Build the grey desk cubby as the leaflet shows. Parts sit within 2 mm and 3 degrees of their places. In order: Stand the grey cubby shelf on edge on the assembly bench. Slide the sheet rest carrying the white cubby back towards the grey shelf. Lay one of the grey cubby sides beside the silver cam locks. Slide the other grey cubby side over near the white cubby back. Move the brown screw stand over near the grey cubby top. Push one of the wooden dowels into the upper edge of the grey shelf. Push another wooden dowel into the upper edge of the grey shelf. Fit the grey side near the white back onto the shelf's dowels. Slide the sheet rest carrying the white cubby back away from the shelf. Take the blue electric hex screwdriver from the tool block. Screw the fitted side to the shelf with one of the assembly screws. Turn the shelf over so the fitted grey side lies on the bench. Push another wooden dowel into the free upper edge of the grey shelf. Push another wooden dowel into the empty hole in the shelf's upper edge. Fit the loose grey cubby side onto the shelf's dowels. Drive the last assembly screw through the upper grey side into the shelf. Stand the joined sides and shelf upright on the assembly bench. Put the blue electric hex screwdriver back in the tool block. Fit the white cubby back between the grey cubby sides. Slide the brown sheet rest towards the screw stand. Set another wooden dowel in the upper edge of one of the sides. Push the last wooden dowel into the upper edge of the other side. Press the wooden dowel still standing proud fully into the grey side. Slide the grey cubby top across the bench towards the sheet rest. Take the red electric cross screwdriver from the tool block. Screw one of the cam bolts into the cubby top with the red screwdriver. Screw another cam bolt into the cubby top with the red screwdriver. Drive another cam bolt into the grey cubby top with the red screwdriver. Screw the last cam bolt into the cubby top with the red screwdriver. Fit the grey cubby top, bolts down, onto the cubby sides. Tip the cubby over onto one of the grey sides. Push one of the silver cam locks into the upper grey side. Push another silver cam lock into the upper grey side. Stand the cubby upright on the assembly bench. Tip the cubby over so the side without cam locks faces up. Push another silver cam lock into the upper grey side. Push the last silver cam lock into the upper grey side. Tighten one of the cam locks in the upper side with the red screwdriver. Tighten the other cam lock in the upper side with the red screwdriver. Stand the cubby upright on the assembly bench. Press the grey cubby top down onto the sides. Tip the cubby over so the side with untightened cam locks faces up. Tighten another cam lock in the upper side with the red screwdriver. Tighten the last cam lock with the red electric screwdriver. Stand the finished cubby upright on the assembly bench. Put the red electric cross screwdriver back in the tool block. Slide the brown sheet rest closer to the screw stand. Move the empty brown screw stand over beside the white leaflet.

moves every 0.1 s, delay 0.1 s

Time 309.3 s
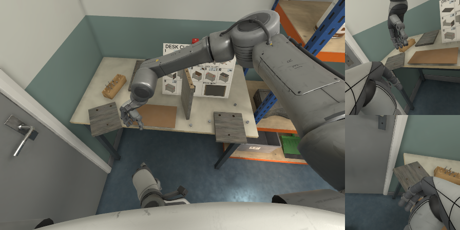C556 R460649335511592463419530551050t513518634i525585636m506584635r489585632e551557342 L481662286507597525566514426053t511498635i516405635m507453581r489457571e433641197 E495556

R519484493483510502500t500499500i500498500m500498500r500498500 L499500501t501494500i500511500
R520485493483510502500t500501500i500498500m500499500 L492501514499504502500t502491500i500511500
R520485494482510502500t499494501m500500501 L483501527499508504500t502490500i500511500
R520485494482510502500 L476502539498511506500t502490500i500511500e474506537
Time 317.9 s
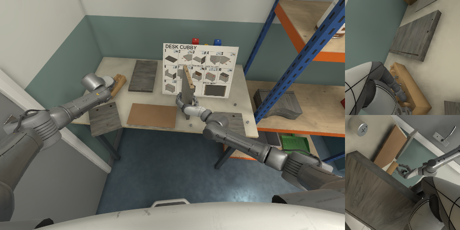C556 R518665390482501598402500482045t514520634i525581635m506581635r489583632e603627281 L402682414462591518458500409005t516465634i517435635m507453580r489457571e401604302 E495556

hold
Rt500502500i500498500m500498500r500498500 Li499497500
Rt501505500i500495500m500495500r500495500
Ri500495500m500495500r500495500
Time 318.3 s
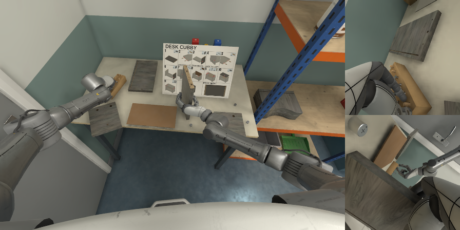C556 R518665390482501598402500482045t514520634i525581635m506581635r489582632e603627281 L402682414462591518458500409005t516465634i517434635m507453580r489457571e401604302 E495556

Rt501504500i500495500m500495500r500495500 Li499497501
Rt501504500i500495500m500495500r500495500
Ri500495500m500495500r500495500
Rt501504500i500495500m500495500r500494500
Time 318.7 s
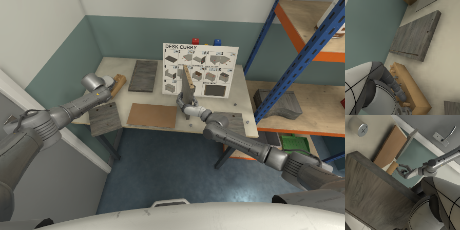C556 R518665390482501598402500482033t514526634i525574636m506575635r489576632e603627281 L402682414462591518458500409005t516465634i517434635m507453580r489457571e401604302 E495556

Rt501504500i500495500m500495500r500494500
Rt501504500i500495500m500495500r500494500
Rt501504500i500495500m500495500r500494500
Rt501504500i500494500m500495500r500494500
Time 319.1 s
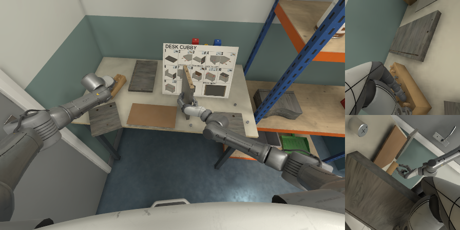C556 R518665390482501598402500482022t515530634i525568636m506568635r489568632e603627281 L402682414462591518458500409005t516465634i517434635m507453580r489457571e401604302 E495556

Rt501504500i500494500m500495500r500494500
Rt500502500i500494500m500495500r500494500
Rt500501500i500498500m500499500r500499499
Rt503527490i498486494m500494496r500495498
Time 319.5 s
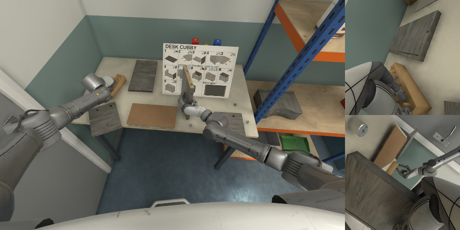C556 R518665390482501598402500482015t515531635i525563636m506563636r489562632e603627281 L402682414462591518458500409005t516465634i517434635m507453580r489457571e401604302 E495556

Rt507548476i496475487m500488493r500493497
Rt510558462i494467480m499483490r500491496
Rt509556463 Li499497501
Rt509556463i494466480m499482491
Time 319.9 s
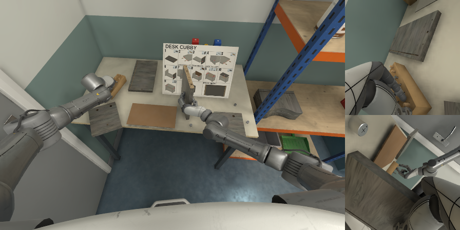C556 R518665390482501598402501482011t516534634i524561635m506562635r488562631e603627281 L402682414462591518458500409005t516465634i517434635m507453580r489457571e401604302 E495556

Rt509556463
Rt509556463i494466480 L500500498
Rt509556462
Rt509556462
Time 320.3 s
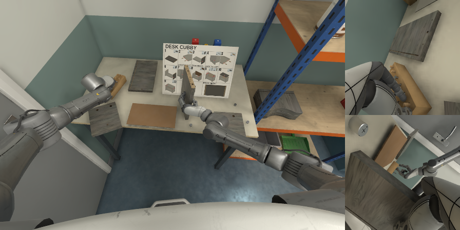C556 R518665390482501598402501482011t516534634i525561635m501561634r488560631e603627281 L402682414462591518458500409005t516465634i517434636m507453580r489457571e401604302 E495556

R499500498t509556463
Rt508556463
Rt508556463m504482491
Rt508556463
